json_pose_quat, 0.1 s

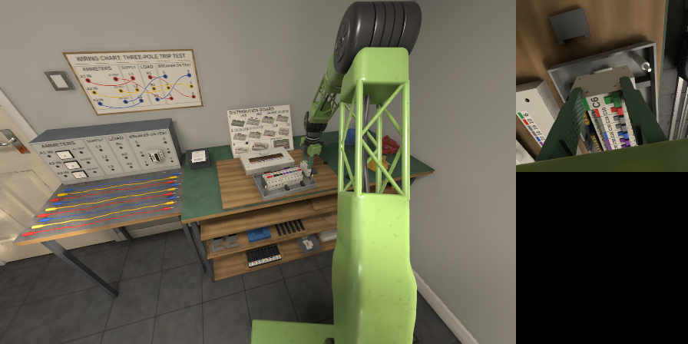R 846 -14 105, 0 0 -100, -92 -39 0, 44. Base. Head 3 38. Camera 26 200 694, 78 4 -62, 6 -100 0
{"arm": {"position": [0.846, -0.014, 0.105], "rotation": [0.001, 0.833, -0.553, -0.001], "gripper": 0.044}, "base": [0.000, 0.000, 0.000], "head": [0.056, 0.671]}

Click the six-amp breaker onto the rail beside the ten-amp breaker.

{"arm": {"position": [0.845, -0.014, 0.100], "rotation": [0.001, 0.833, -0.554, -0.001], "gripper": 0.029}}
